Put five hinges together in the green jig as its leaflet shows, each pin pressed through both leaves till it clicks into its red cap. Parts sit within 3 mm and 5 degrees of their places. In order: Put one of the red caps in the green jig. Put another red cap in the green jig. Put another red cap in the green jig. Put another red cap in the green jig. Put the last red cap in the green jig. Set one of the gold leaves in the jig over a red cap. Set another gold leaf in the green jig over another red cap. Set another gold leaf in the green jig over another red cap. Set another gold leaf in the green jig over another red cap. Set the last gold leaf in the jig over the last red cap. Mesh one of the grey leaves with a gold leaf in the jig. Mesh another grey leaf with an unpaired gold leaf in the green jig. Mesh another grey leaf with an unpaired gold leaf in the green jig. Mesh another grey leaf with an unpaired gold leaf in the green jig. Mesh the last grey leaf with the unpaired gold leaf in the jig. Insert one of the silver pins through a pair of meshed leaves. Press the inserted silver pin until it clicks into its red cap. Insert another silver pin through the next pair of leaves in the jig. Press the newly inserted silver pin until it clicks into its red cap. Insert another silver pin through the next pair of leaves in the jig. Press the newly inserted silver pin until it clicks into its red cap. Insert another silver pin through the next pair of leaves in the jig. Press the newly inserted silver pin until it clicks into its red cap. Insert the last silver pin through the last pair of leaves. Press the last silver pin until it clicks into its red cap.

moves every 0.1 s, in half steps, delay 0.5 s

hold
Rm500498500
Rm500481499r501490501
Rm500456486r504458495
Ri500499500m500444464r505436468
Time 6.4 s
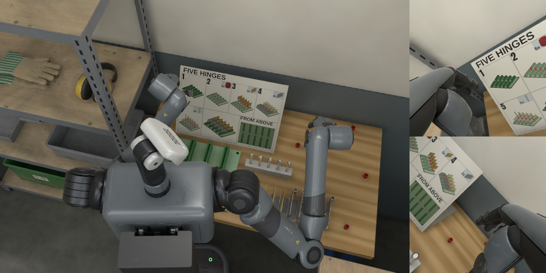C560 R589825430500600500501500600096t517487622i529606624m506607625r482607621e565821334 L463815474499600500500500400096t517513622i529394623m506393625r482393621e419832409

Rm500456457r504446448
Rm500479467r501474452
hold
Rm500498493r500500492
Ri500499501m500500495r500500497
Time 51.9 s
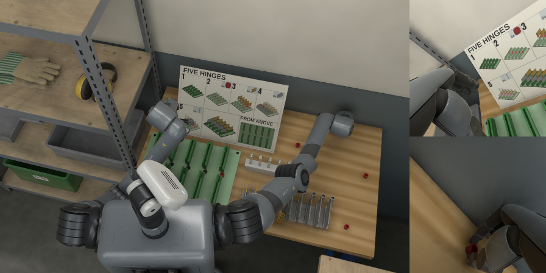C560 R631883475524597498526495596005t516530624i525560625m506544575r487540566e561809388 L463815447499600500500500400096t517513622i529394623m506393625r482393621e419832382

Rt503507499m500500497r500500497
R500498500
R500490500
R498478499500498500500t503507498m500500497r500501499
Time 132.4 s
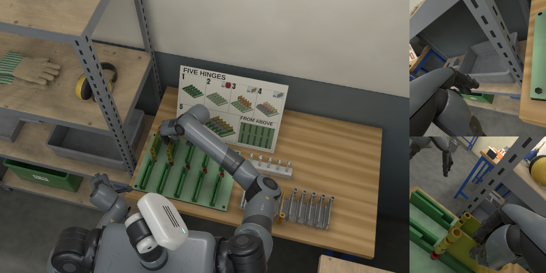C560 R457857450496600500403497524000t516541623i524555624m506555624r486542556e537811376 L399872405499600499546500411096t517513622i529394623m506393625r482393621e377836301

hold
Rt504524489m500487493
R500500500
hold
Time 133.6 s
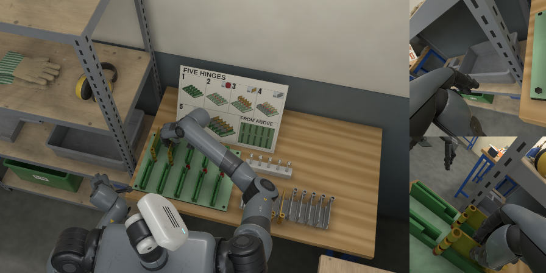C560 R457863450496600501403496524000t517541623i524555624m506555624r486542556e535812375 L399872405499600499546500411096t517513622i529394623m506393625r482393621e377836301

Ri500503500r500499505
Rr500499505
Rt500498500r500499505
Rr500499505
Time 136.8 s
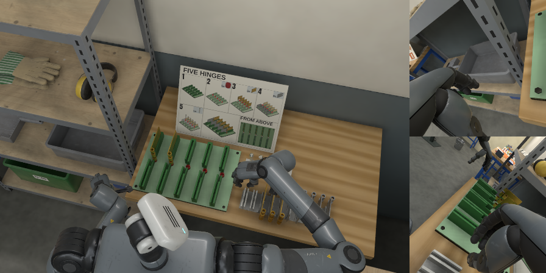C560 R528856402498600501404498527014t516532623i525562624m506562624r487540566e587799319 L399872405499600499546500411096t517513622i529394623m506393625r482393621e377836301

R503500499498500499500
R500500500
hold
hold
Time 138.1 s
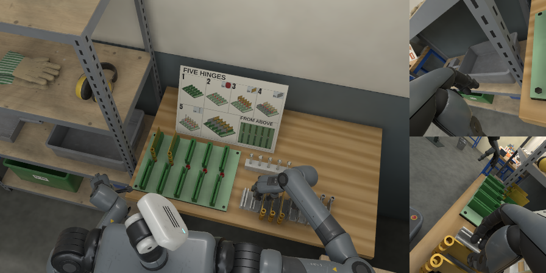C560 R543862392498600500404498527014t516532623i525562624m506562624r487540566e589791306 L399872405499600499546500411096t517513622i529394623m506393625r482393621e377836301

Rt501501501i500499500m500498500
Rt500503500i500496500m500495500
Rt500505500
Rt500505500i500496500m500495500
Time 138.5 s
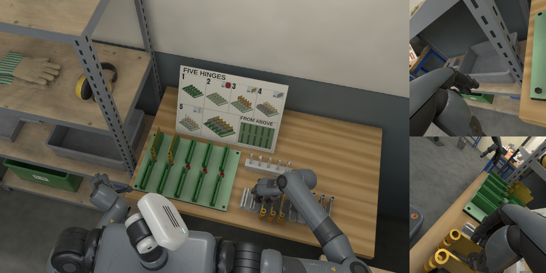C560 R543866392498600500404499527014t516532623i525562624m506562624r487540566e588794307 L399872405499600499546500411096t517513622i529394623m506393625r482393621e377836301

Rt500504500i500496500m500495500
Rt500504500i500496500m500495500
Rt500504500i500496500m500500499
Rt500499500i500496500m500501499
Rt500501499i500498500m500498499
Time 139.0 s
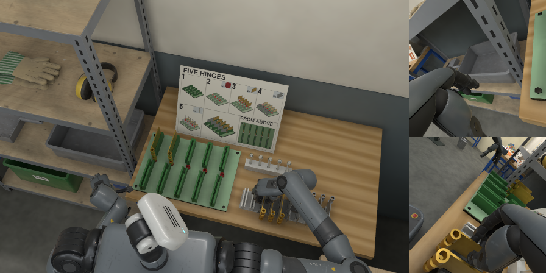C560 R543867392499600500404499527008t517534623i525560624m506558624r487540566e588794307 L399872405499600499546500411096t517513622i529394623m506393625r482393621e377836301

Rt501511496i500496498m500492498r500500499
Rt503522491i499491495m500488495r500500497
Rt504528487i499487494m500486493
Rr500500497
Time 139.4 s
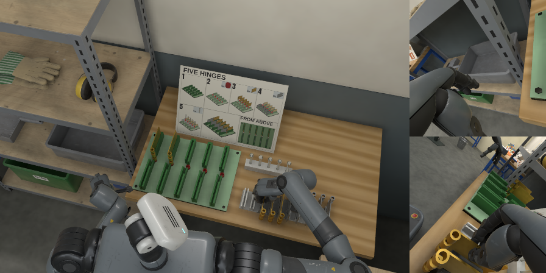C560 R543867392498600500404499527001t517538624i524556625m506555625r487540566e588794307 L399872405499600499546500411096t517513622i529394623m506393625r482393621e377836301

Rt504526488r500500497
Rm500486492
Rr500500497
hold
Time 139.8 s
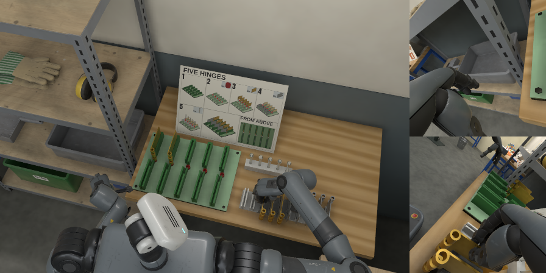C560 R543867392498600500404499527000t517540623i524554624m506554625r487540565e588794307 L399872405499600499546500411096t517513622i529394623m506393625r482393621e377836301

R502498501r500501497
R502490501e504486501
R500478500
R495464502r500501498
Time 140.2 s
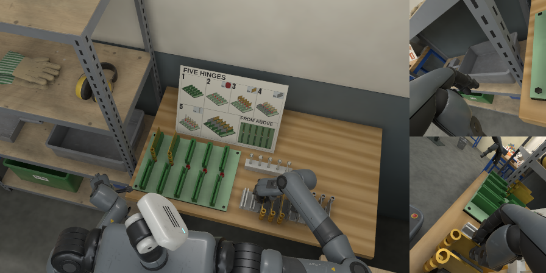C560 R543867392498600500404498527000t516540623i524554624m506554624r487540561e588794307 L399872405499600499546500411096t517513622i529394623m506393625r482393621e377836301

R489456507
R468460522
R447470540
R431472553499500502500
R425472557
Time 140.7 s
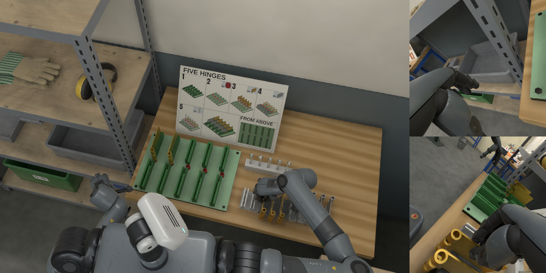C560 R544865393498600500404498527000t516540623i524554624m506554624r487541558e589792307 L399872405499600499546500411096t517513622i529394623m506393625r482393621e377836301

R420472558
R420470558501500503500
R420472558
R420478558
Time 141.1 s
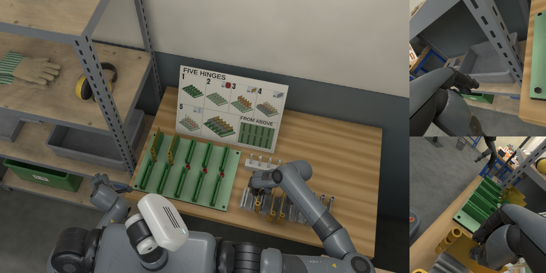C560 R537857397499600500404499527000t517541623i524555624m506554624r487542556e589792312 L399872405499600499546500411096t517513622i529394623m506393625r482393621e377836301

R420482559501498503500
R419486561
R419490561
R420494559504500501500
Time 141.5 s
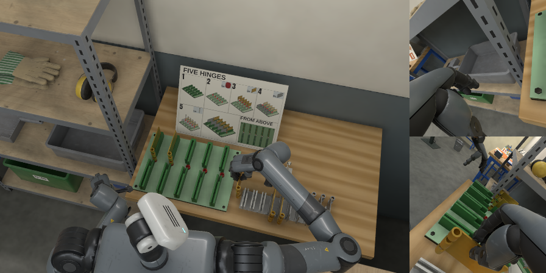C560 R520851410497600499404498526000t517541623i524555624m506554624r487542556e585801328 L399872405499600499546500411096t517513622i529394623m506393625r482393621e377836301

R418496559503500503500
R420496558
R428498556
R437498549
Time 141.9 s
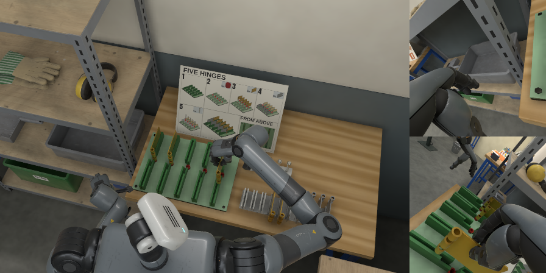C560 R502847423496600499403497525000t517541623i524555624m506554624r487542556e575807346 L399872405499600499546500411096t517513622i529394623m506393625r482393621e377836301

R453498534503500503500
R473498520
R490500509502500501500
hold
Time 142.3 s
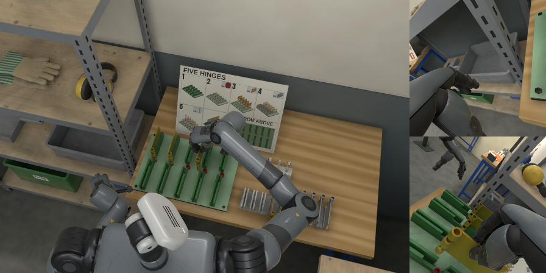C560 R484846436495600499403496525000t517541623i524555624m506554624r487542556e562809362 L399872405499600499546500411096t517513622i529394623m506393625r482393621e377836301

hold
hold
R503508499500498500500
R504520500500494500500
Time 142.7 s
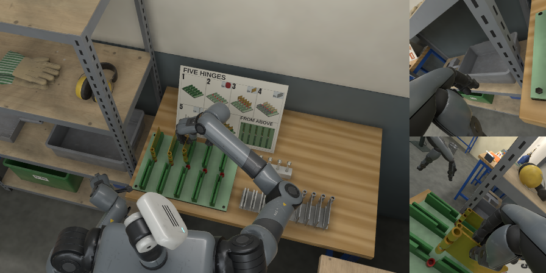C560 R473847445494600500403495524000t517541623i524555624m506554624r487542556e552808370 L399872405499600499546500411096t517513622i529394623m506393625r482393621e377836301

R504532500499494502500
R504536500499494502500t504524489i499486494m500486492r500501500
R503534497
R501524498
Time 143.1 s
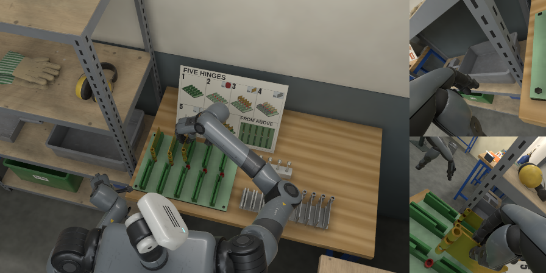C560 R473847445494600500403494524000t517541623i524555624m506554624r487542556e551808370 L399872405499600499546500411096t517513622i529394623m506393625r482393621e377836301

R501518503
R502516507
R502520505
R501520503
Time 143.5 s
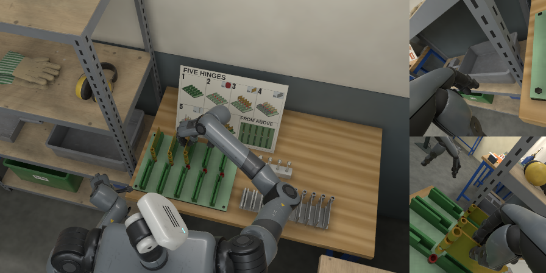C560 R474853445494600500402494520000t517541623i524555624m506553624r487542556e550810370 L399872405499600499546500411096t517513622i529394623m506393625r482393621e377836301

R500518500
R501516498
hold
R501502498
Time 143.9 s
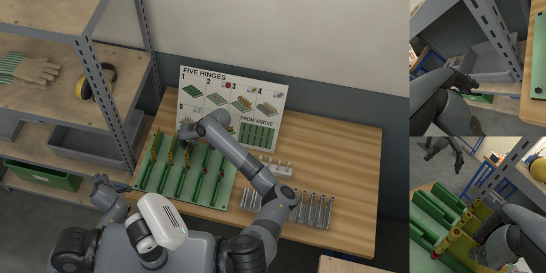C560 R474858446494600500402494520000t517540623i524555624m506553624r486543556e549812369 L399872405499600499546500411096t517513622i529394623m506393625r482393621e377836301

hold
hold
Rt502513495i499493497m500493496
Rt501500500i500499500m500499500
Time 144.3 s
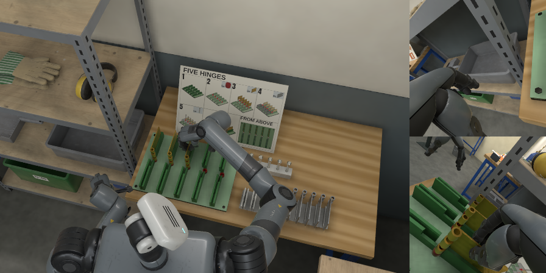C560 R474863446494600500402494520000t517540623i524555624m506553624r486543556e548813369 L399872405499600499546500411096t517513622i529394623m506393625r482393621e377836301

Rt500499500i500501500m500501500
Rt500499500i500502500m500502500
Rt500499500i500502500
Rt500498500i500503500m500503500
Rt500494500i501506500m500507500r500499504
Ri500504500m500506500r500499505
Rr500499505
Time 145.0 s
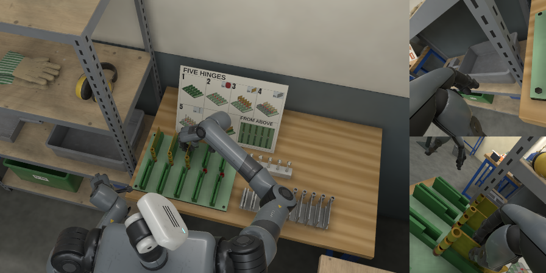C560 R474863446494600500402494520000t517539623i524556625m506554625r486543556e548813369 L399872405499600499546500411096t517513622i529394623m506393625r482393621e377836301

Ri500501500r500499505
Rt500499500r500499505
Rr500499504
hold
Rr500500501
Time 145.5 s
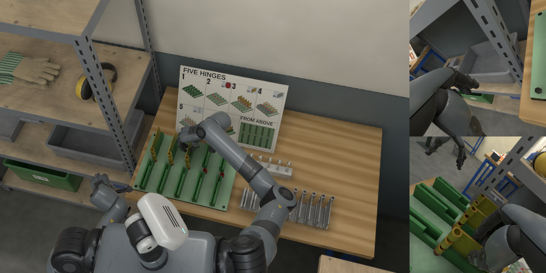C560 R474863445494600500402494520009t517535623i525560624m506560624r487542558e548813369 L399872405499600499546500411096t517513622i529394623m506393625r482393621e377836301

Rr500500501
R500494500
R500484500
R503472497
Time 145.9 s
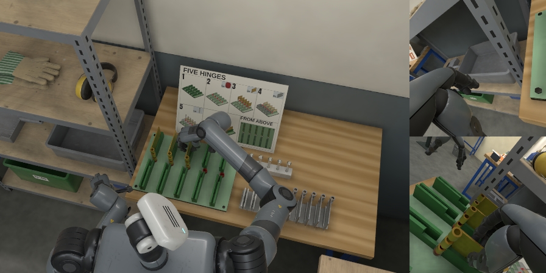C560 R474863445494600500402494520014t517532623i525562624m506562624r487540566e548813369 L399872405499600499546500411096t517513622i529394623m506393625r482393621e377836301

R509460493
R524460481e536484490
R549468465499502497500e556488472
R570480450
R580488441
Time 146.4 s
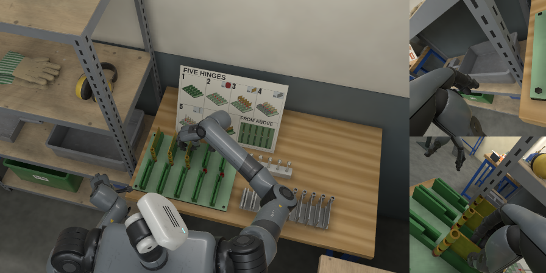C560 R474861446494600500402494520014t517532623i525562624m506562624r487540567e549813369 L399872405499600499546500411096t517513622i529394623m506393625r482393621e377836301

R586494436498502499500
R586500436
R585502438499502497500
R585504438499502497500
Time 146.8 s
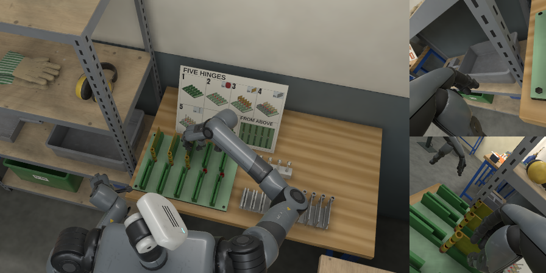C560 R482853440495600500402495521014t517532623i525562624m506562624r487540567e556810366 L399872405499600499546500411096t517513622i529394623m506393625r482393621e377836301

R585506438498502499500
R588508437498502499500
R587510439499502497500
R587512439499502497500
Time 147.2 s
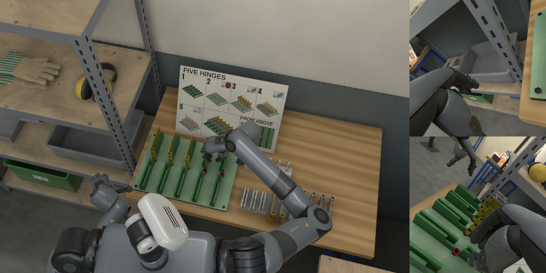C560 R501852426495600500403495522014t517532623i525562624m506562624r487540567e571809350 L399872405499600499546500411096t517513622i529394623m506393625r482393621e377836301

R585512438
R585512438498502499500
R582514441
R576512445499502497500e510444446
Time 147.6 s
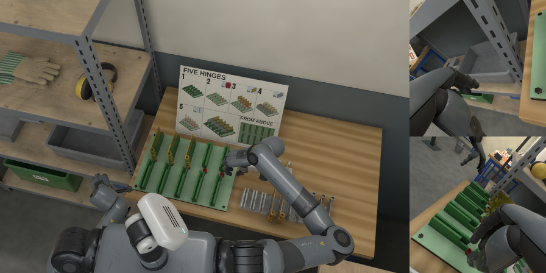C560 R520853413497600500403497524014t517532623i525562624m506562624r487540567e583803332 L399872405499600499546500411096t517513622i529394623m506393625r482393621e377836301

R561510457
R541506471
R523504485
hold
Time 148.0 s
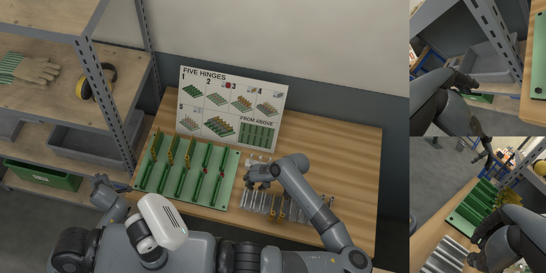C560 R539856399497600500403498526014t517532623i525562624m506562624r487540567e589793315 L399872405499600499546500411096t517513622i529394623m506393625r482393621e377836301

hold
R500500500
hold
R501504498
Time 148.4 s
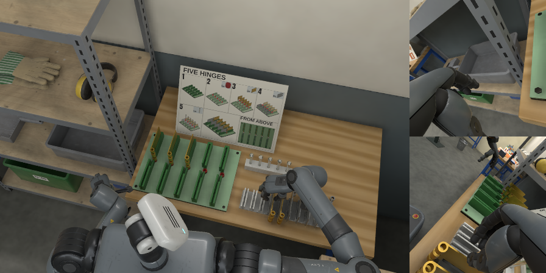C560 R550857391498600500404498527014t517532623i525562624m506562624r487540567e590784305 L399872405499600499546500411096t517513622i529394623m506393625r482393621e377836301

R503514499500502500500
R504524500
R504532500
R503534499
R502528501
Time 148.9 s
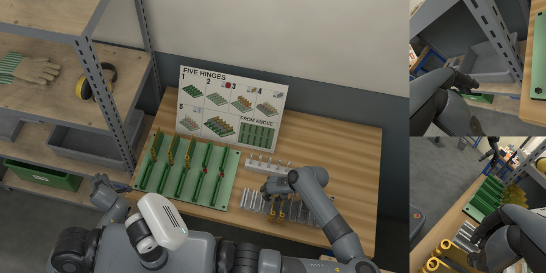C560 R551858390499600500404499527014t517532623i525562624m506562624r487540567e590783304 L399872405499600499546500411096t517513622i529394623m506393625r482393621e377836301

R500516500
hold
R501502498
Rt500499501
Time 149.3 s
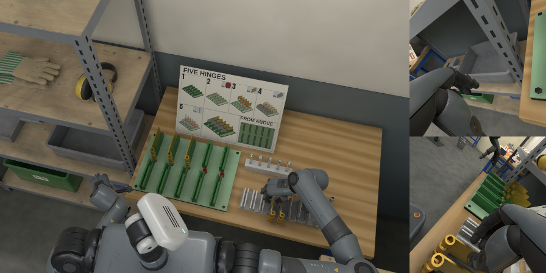C560 R552862390498600500404499527014t517532623i525562624m506562624r487540567e590786304 L399872405499600499546500411096t517513622i529394623m506393625r482393621e377836301

Rt500503500i500496500m500495500
Rt500504500
Rt500505500i500495500m500495500
Ri500495500m500495500
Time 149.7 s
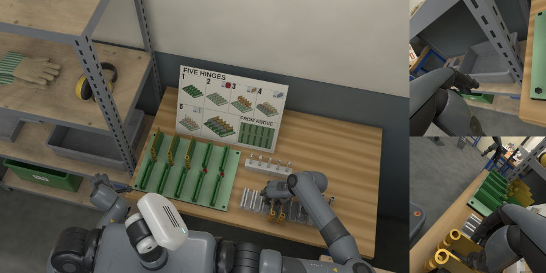C560 R552866390498600500404499527013t517532623i525562624m506562624r487540567e589789305 L399872405499600499546500411096t517513622i529394623m506393625r482393621e377836301

Rt500503500i500495500m500495500
Rt500504500i500495500m500500499
Rt500504500i500500499m500501499
Rt500504499i500497499m500496499
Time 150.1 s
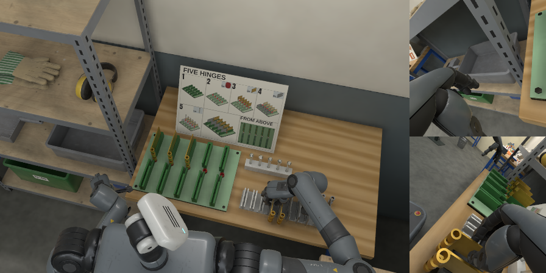C560 R552867390499600500404499527007t517535623i525559625m506558625r487540567e589789305 L399872405499600499546500411096t517513622i529394623m506393625r482393621e377836301

Rt502514495i499491497m500490497r500500498
Rt503523489i499485494m500486494r500500497
Rt504526487i499484493m500485492
R502494501t504526487i499484493m500485492r500500497
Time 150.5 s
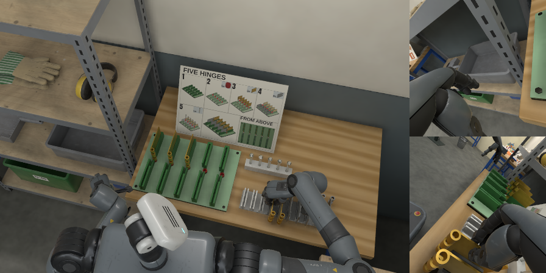C560 R552867390499600500404499527001t517538624i524555625m506556625r487540567e589789305 L399872405499600499546500411096t517513622i529394623m506393625r482393621e377836301

R502484501r500500497
R497470501
R492458503r500500497
R477456517
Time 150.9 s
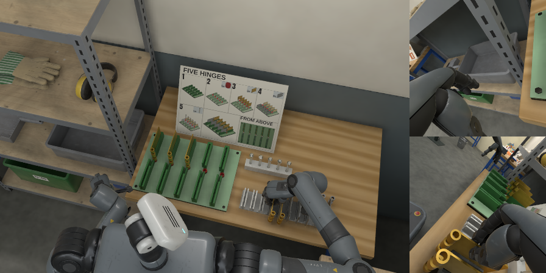C560 R552867390498600500404499527000t517540623i524554625m506554625r487540565e589789305 L399872405499600499546500411096t517513622i529394623m506393625r482393621e377836301

R454464536
R435468552500498500500r500501497
R428468560501498503500
R425468563
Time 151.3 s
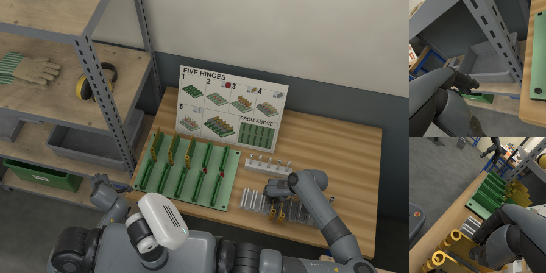C560 R552863390498600500404499527000t516540623i524554625m506554625r487540561e589787305 L399872405499600499546500411096t517513622i529394623m506393625r482393621e377836301

R421468562501498503500
R421470562t504526488r500501499
R421476562
R420482564501500503500
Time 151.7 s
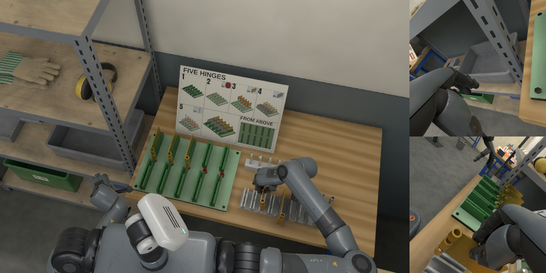C560 R543856397499600500404499527000t517540623i524554625m506553624r487541559e590789311 L399872405499600499546500411096t517513622i529394623m506393625r482393621e377836301

R420488566501498503500
R420492566501498503500
R420496564
R423498563503500503500
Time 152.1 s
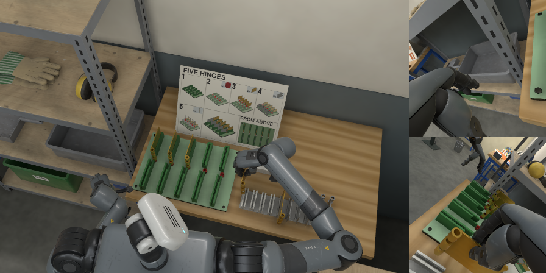C560 R523849413497600500403497525000t517540623i524554625m506553624r487542557e586798327 L399872405499600499546500411096t517513622i529394623m506393625r482393621e377836301

R429498559
R442498546
R463498529502500501500
R482498514
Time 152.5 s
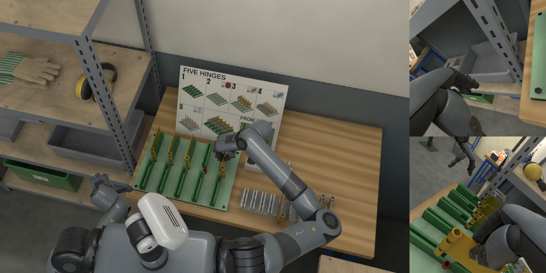C560 R505847428496600499403496524000t517540623i524554625m506553624r486542556e577805346 L399872405499600499546500411096t517513622i529394623m506393625r482393621e377836301

R494498504
hold
hold
hold
